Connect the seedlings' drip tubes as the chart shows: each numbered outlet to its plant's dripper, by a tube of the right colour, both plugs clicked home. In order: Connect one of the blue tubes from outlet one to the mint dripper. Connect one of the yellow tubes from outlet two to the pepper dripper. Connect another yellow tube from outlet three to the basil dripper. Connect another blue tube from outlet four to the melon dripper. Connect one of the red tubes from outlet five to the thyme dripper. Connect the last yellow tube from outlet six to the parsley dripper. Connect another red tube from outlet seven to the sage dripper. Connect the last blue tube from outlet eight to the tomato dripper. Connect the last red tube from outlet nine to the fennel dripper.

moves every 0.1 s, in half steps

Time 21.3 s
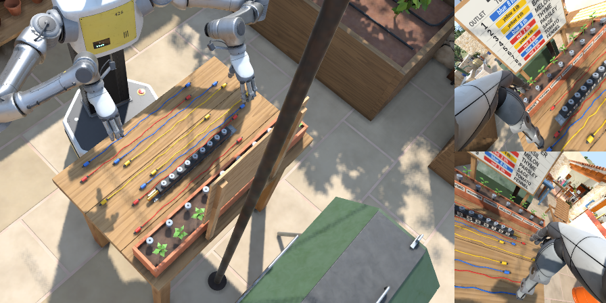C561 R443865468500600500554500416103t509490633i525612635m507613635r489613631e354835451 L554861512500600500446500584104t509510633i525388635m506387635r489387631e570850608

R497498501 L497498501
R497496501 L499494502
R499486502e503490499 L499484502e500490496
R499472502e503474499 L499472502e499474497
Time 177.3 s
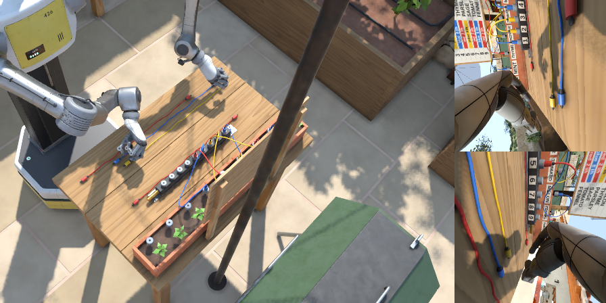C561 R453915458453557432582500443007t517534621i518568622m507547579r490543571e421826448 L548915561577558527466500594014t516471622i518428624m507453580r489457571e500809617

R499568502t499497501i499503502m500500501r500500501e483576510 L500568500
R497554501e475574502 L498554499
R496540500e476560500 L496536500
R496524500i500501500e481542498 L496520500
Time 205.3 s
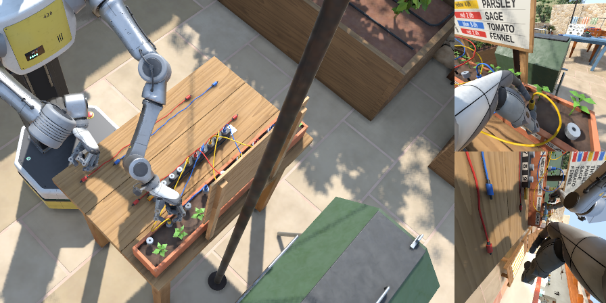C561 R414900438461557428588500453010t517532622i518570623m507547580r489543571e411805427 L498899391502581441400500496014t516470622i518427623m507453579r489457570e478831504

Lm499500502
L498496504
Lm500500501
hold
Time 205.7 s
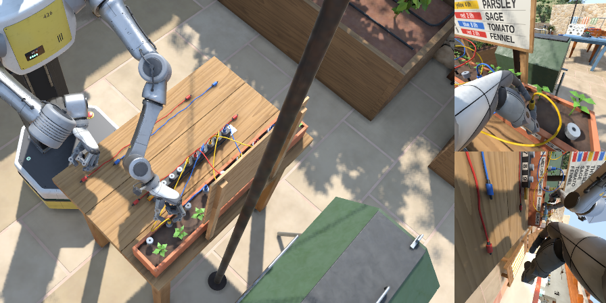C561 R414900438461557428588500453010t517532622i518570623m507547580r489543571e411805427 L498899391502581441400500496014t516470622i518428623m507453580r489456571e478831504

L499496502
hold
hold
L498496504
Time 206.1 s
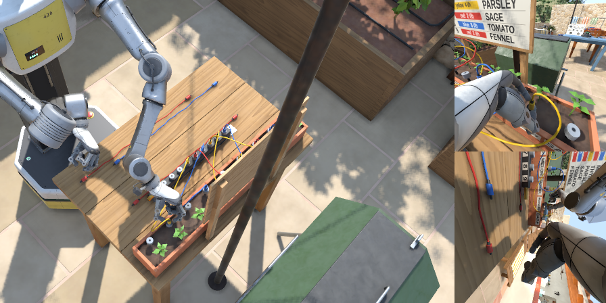C561 R414900438461557428588500453010t517532622i518570623m507547580r489543571e411805427 L498899391502581441400500496014t516470622i518428623m507453580r489456571e478831504

L498494505
L499490508
L499480517
L499466528e527490523
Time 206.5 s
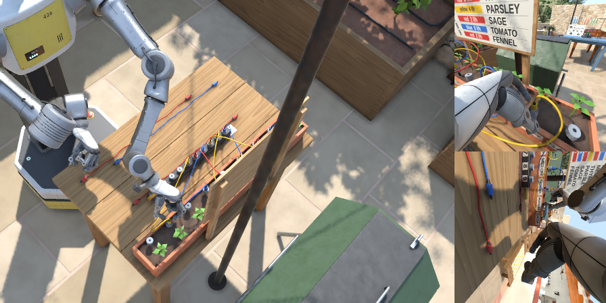C561 R414900438461558428588500453010t517532622i518570623m507547580r489543571e411805427 L498896393502580441400500496014t516470622i518428623m507453580r489456571e480829506

L497446540e540486538
L498428554e550470544
L498418563e553452548
L496418568503502499500
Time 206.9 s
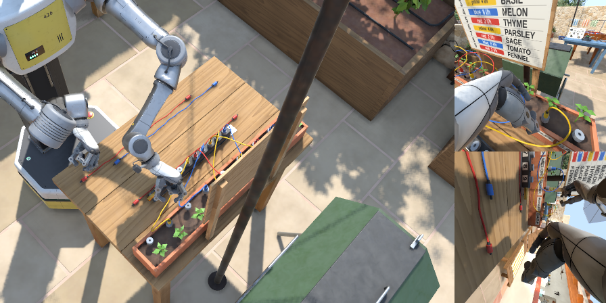C561 R414900438461557428588500453010t517532622i518570623m507547580r489543571e411805427 L498880405503580441400500496014t516470622i518428623m507453580r489456571e491822516

R499502502 L492430577511504496500
R499506502 L486444586516508494500e539446550
R497508501 L482460595522512490500e535444550
R497508501 L481472601527514488500e529448548
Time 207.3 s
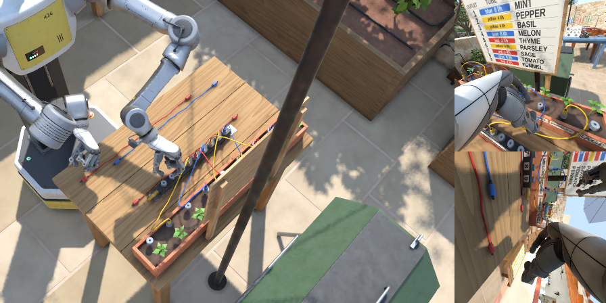C561 R414902438461557428588500453010t517532622i518570623m507547580r489543571e411807427 L495870425505587450400507503014t516470622i518428623m507453580r489456571e500810528

R499508502 L480478605531516485500e524450550
R499508502 L477480606532516486500e521448546
R497510501 L477480606532516486500
R497510501 L478482604532516486500
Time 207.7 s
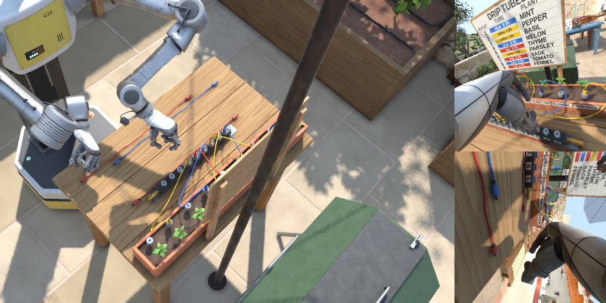C561 R414904438461557428588500453010t517532622i518570623m507547580r489543571e411808428 L491866448510595469403516517014t516470622i518428623m507453580r489456571e505800540

R497508501 L485490598531516485500
R497506501 L492504593531516485500e508470536
R500506500 L501520586531514485500e505478528
R498504499 L509532578531514485500
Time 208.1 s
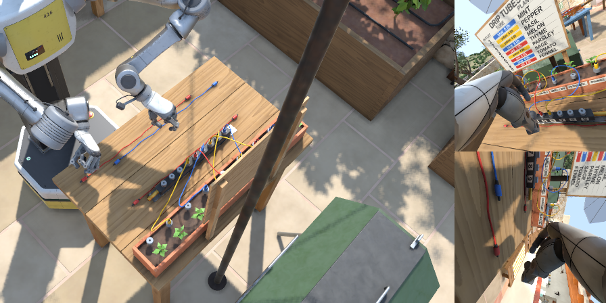C561 R415906438461557428588500453010t517532622i518570623m507547580r489543571e411810428 L491868468519598488408522532014t516470622i518428623m507453580r489456571e507794548

R497504501 L515542575531516485500
R497504501 L515546575530516487500
R497502501 L515544575530514487500e504506521
R498502499 L515542575531514485500e503502517
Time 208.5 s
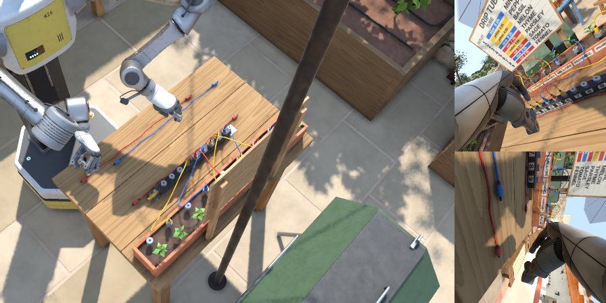C561 R414907438461557428588500453010t517532622i518570623m507547580r489543571e411811428 L495878485529596507415522548014t516470622i518428623m507453580r489456571e509795555

R498504499 L514542572529514484500e503512517
R497504501 L512544571528514486500e506514520
R497504501 L513546574528514486500e503518517
R498504499 L515544575528514486500e504518519
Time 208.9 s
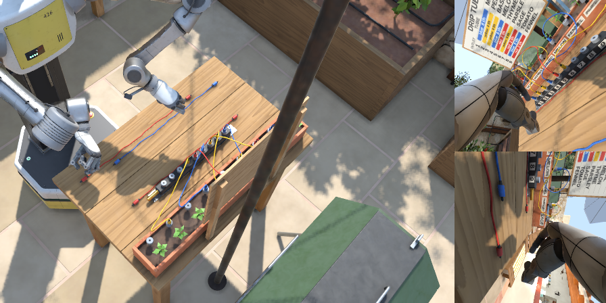C561 R415908438461557428588500453010t517532622i518570623m507547580r489543571e412812428 L499887502540589522423520561014t516470622i518428623m507453580r489456571e510798559

L516544573528514486500
R496502500 L514544572528514486500e504544535
R496504500 L513546574529516484500e504568554
R497504501 L515546575527516484500e500576568
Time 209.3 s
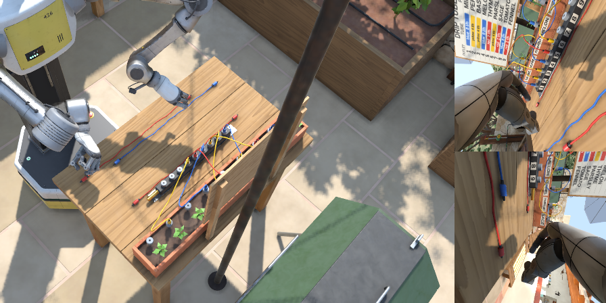C561 R414909438461557428588500453010t517532622i518570623m507547580r489543571e412813428 L503897519553577535433513573014t516470622i518428623m507453580r489456571e511807568

R497504501 L515546575526514485500e496570573
R497504501 L512546576526514485500e492564573
R498504499 L514544572526514485500e487558569
L513540565524514486500e485548563
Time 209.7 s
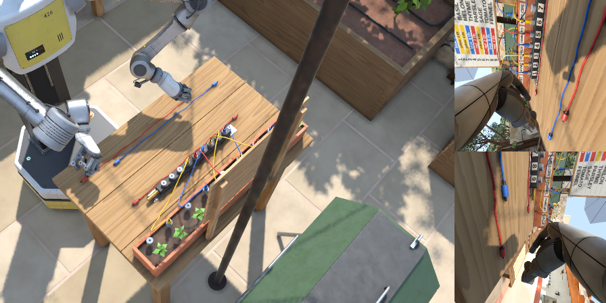C561 R414910438461557428588500453010t517532622i518570623m507547580r489543571e412814429 L507907535565563543442504582014t516470622i518428623m507453580r489456571e509822584

R498502499 L509530550517510490500e487534549
L505518533511506494500e488524536
L502508516506504496500
hold
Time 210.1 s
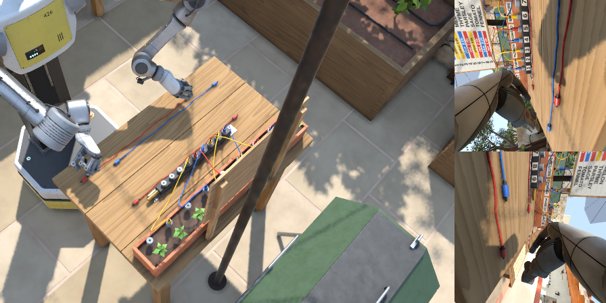C561 R415910438461557428588500453010t517532622i518570623m507547580r489543571e412814429 L509910541569557544446500584014t516470622i518428623m507453580r489456571e507827592

hold
hold
hold
hold
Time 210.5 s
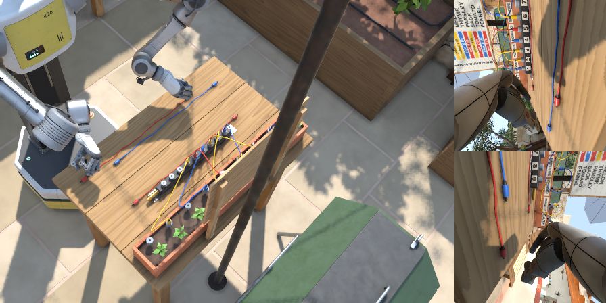C561 R415910438461557428588500453010t517532622i518570623m507547580r489543571e412814429 L509910541569557544446500584014t516470622i518428623m507453580r489456571e507827592

R496498500 L495498498
R496498498
hold
hold
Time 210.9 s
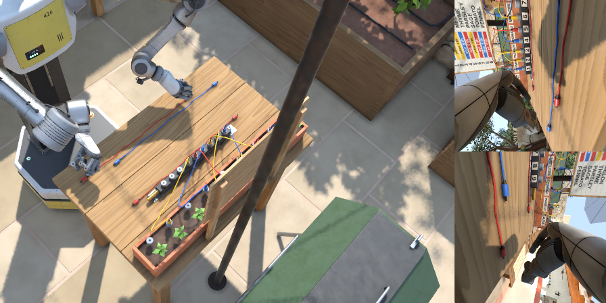C561 R414910438461557428588500453010t517532622i518570623m507547580r489543571e411814428 L509910541569557544446500584014t516470622i518428623m507453580r489456571e507827592

hold
R497510501 L498508499t500497500i500503500
R497522501 L498520499t501496500i501504500
R497538501 L498538499t500499500i500502500
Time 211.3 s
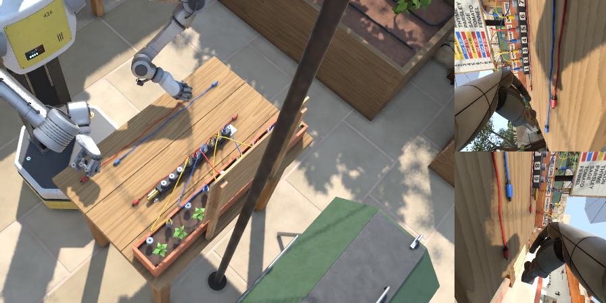C561 R415914438461557428588500453010t517532622i518570623m507547580r489543571e411816429 L509914541569557544446500584010t517468622i518431623m507453580r489456571e506829591

R496550500e501540512 L497550501t501494498i501506498m500500499r500500499
R496552500e502540514 L497550501t500499500i500501500m500499500r500500501
R497546501 L498544499t500497499i500503499r500500501
R497536501 L497534501t500491498i501508497m500500497r500500498
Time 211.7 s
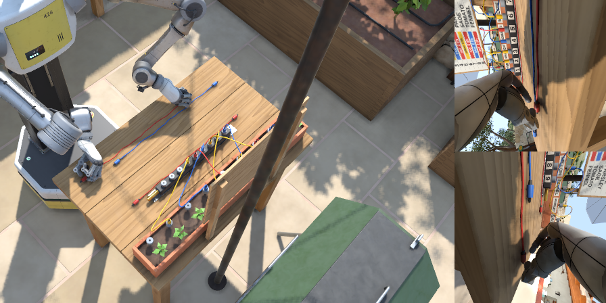C561 R414925438461557428588500453010t517532622i518570623m507547580r489543571e412825432 L509925541569557544446500584006t517465621i518434622m507453580r489456572e505837589

R497524501e487528494 L497524501t500500501i500501500m499500500r500500499
R497514501e482524486 L496514500t499503501i499497502m500500501r500500501
R498508499e484518486 L496508500t499505502i499495503m500500502r500500502
Re492510494 Lm500500501r500500501
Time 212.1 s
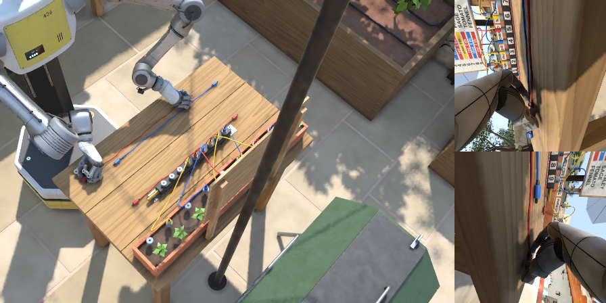C561 R414927438461557428588500453010t517532622i518570623m507547580r489543571e409830430 L509927541569557544446500584006t517465622i518434623m507453580r489456572e504839588

Lt499503501i499496502
L500504500
Li499496502
Rt500502500i500499501 Lt500500501i500499502
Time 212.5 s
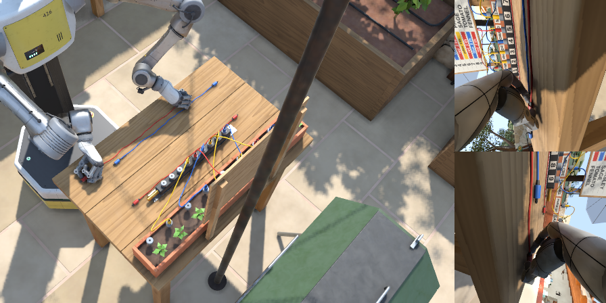C561 R414927438461557428588499453010t517532622i518570623m507547580r489543571e408830429 L509927541569557544446501584006t517466622i518434623m507453580r489456572e504839588

Rt501505500i501496500 Lt500496500i500503501
Lt501495500
Rt501505500i501495500 Lt501494500i501504501
Rt501505500 Lt501494500i501505501
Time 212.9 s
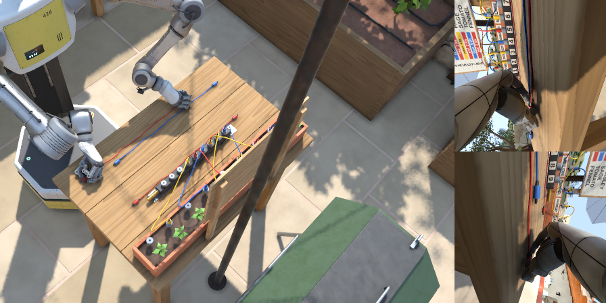C561 R415927438462557428588499453006t517535623i518568624m507547580r489543571e408830429 L509927540569557544446501584003t517464623i519436624m507453580r489456572e504839588

R496504500t501505500i501495500 Lt501495498i501504498
Rt501505500i501494500 Lt502485493i503514492m500500497r500500497
Rt501506500 Lt503475488i505523485
Rt501506499i501493499 Lt503473487i505526484m500500496r500500497
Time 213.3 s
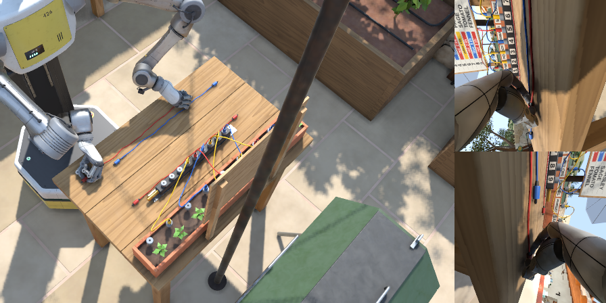C561 R415927438462557428588499453002t518538623i518566625m507547580r489543571e408830430 L509927541569557544446501584000t518461622i519438622m507453577r489456569e504839588

Rt500502499i500497498 Lt503473487m500500497r500500497
Rt501512495i502487494m500500499r500500499 Lt503473487i505524485m500500497r500500497
Rt503522490i505478487m500500497r500500497 Lt503473487i505525485m500500497r500500497
Rt504530485i506473483m500500496 Lt503473487m500500497r500499497
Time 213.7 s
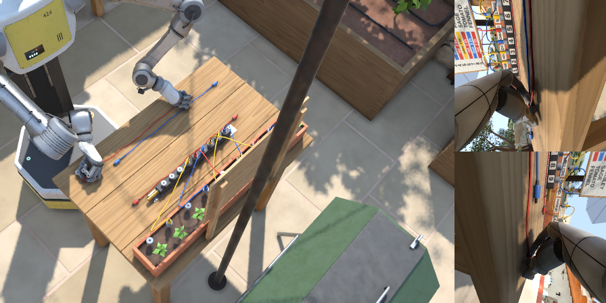C561 R414927438461557428588500453000t518539622i519562623m507547578r489543569e408830429 L509927540569557544446501584000t518461622i519438622m507453573r489456565e504839588

Rt504530485m500500496r500500497 Lt503473487m500500497r500499497
Rt503529485i505476485m500500497r500500497 Lt503473486m500500497r500499497
Rt503529485m500500497r500500497 Lt503473486m500500497r500499497
Rt504529485m500500497r500500497 Lt503473486m500499497
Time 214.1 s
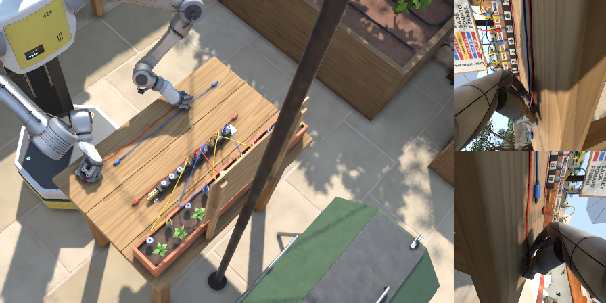C561 R414927438461557428588500453000t518539622i519562623m507547573r489544565e408830429 L509927540569557544446501584000t518461622i519438622m507453569r489455561e504839588

Rt504529485m500500497r500501497 Lt503473486r500499499
R498504499t504530485m500500497r500501497 Lt503473486m500499499r500499499
R500498500t504529485m500500497r500501497 L497498503t503473486
R500490500t504529485m500501497r500501498 L497490503t503473486
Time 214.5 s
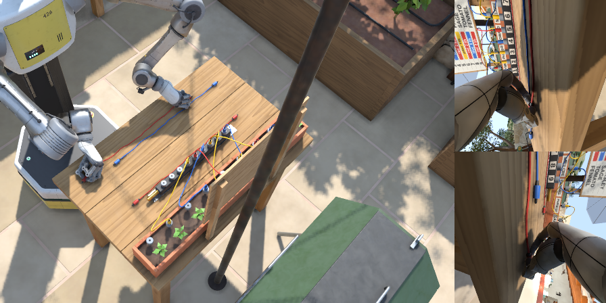C561 R415927438461557428588500453000t518539622i519562623m507547569r489545562e408830429 L509927541569557544446500584000t518462622i519438623m507452568r489454560e504839588

R499480502t504529485 L496478500t503472486
R498470504t503525488i503480489m500501498r500501499 L494468499t502477489i504520488m500499499
R498466504t502520492i502485493m500501498r500501498 L494466499t502482493i503515492m500499498r500499499
R499468502t502515494i501490496 L495468498t501487495i502511495
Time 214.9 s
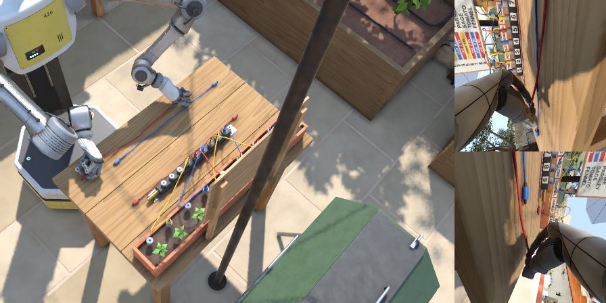C561 R415920439462558428588500453000t518540623i519563623m507549567r489546560e409826428 L508921541569557544446500584001t518461622i521438623m507451566r489453559e505836590

R500480500t502515494m500501500r499501499 L497478497t501487495m500501500
Rt502515493i502489495 Lt501487495m500500501
L498498499
hold
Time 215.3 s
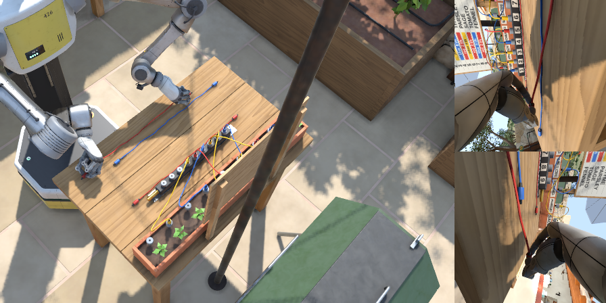C561 R415919439461557428588500453000t518540623i519563624m507549567r488547559e409824427 L508919540569557544446500584001t518462623i520438623m507451567r489453559e505835590

hold
hold
R503490497504502495500 L503490497497498503500
R513480495509504491500 L512478492490494507500
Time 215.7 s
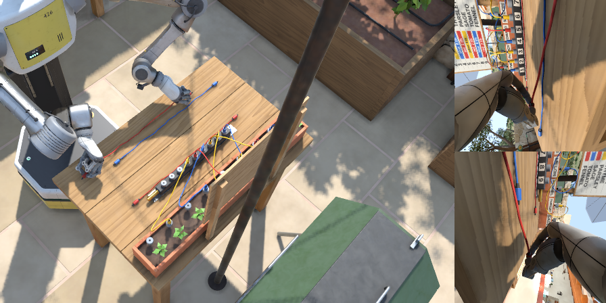C561 R416918439462560429588499452000t518540623i519563624m507549567r488547559e408824427 L509918540568559544445501584001t518462623i520438623m507451567r489453559e505834591

R524466491514508484500e489454475 L523464488482490512500
R532454486516510479500 L531452485476488515500
R538446484519512476500 L537444481473488516500
R540442483521514472500 L539442480470486518500
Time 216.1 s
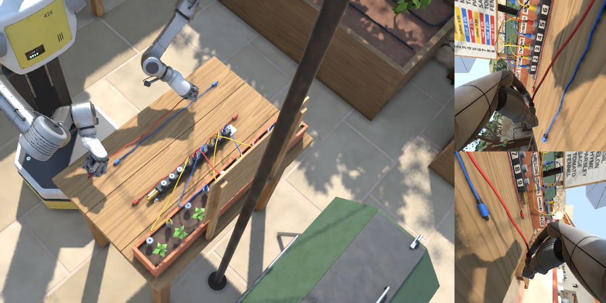C561 R424908436467574441583492444000t518540623i519563624m507549567r488547559e404813420 L516908536556574538437509577001t518462623i520438623m507451567r489453559e506823598

R543442482521512472500t502516493i502487494r500500501 L539442480470486519500t502487495r500501501e496434538
R541442481523512473500t502516493 L541440481470486519500t502486494i502513494
R541444481521512472500t502516493e455450463 L540440483470486519500t502483493i502515492
R540444483521514472500t502516493e455456467 L540442483470486518500t502480491i503518490
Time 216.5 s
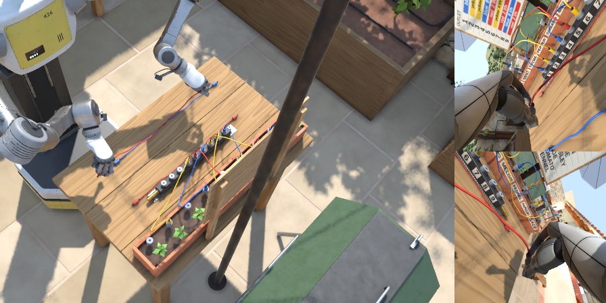C561 R435897433479588457574486435000t518540623i519563624m507549567r488547560e395801411 L525897531541588525427515567001t518462623i519438623m507451567r489454560e504809608

R540442483522514470500t502515493i502489495e454462471 L540442483470486518500t502485494i503513494r500499500
R540444483522512470500t502515493 L543442482470484518500t502487495i502511495
R544450480521512472500t502516493i502488495 L547444477468484519500t501487495
R549456478523512473500t502516493 L554448472468486519500
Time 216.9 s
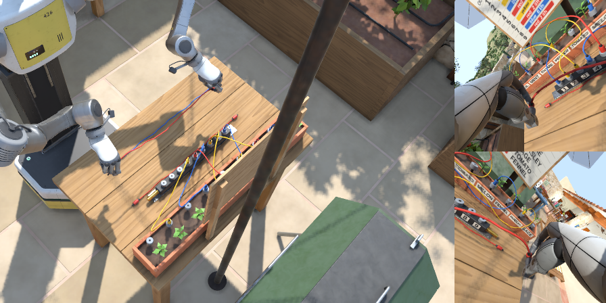C561 R446886430495597474564484425000t518540623i519563624m507549567r488547560e384794405 L535885526525596507418518554001t518462623i519438623m507451567r489453560e501799614

R558462478523512473500t503519491i503485493e468492484 L567452462470486518500t502484493i503514493
R565468476521512472500t503521490i504482491e477502488 L576456453470486518500t502481492i503516491
R570474476522512470500t503524488i504480489e484508491 L583460447470486518500t503479490i504519489
R570476474522514470500t504527486i505477487 L585460446470486518500t503477488i501522486
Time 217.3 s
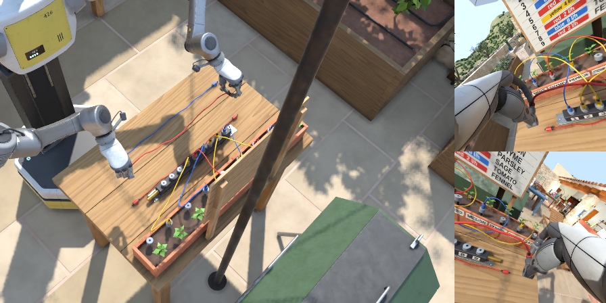C561 R462879425513599491553485417000t518540623i519563623m507549567r488547560e379793402 L552876515511599487410516541000t518461622i520438623m507451567r489453560e502796612

R570476474521514472500t504529484i505475485 L585458446470486518500t504474487i501524484
R570478476521512472500t504529484 L583462445470484518500t504473486e519504452
R569478478522512470500t504529484 L583462445471484516500t504473486e520504445
R567482482521512472500t504528484 L578464447471486516500t504473486e520506441
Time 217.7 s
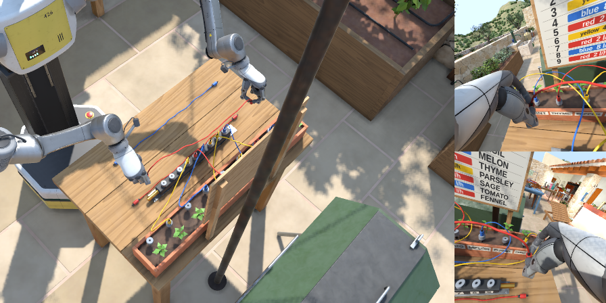C561 R478874421532595505542490410000t518541623i519563624m507549567r488547560e378798401 L570868502500594466404509527001t518461622i519438623m507451567r489453560e505796603

R563496495518512475500t504528484 L559472450475486513500t504473486
R556514516515510476500t504528484e529550513 L536482453478488510500t504473486
R549536542513508482500t504528484e544558524 L506496457483492508500t504473486
R542556562508506486500t504528484e551570533 L478508462489494506500t504473486
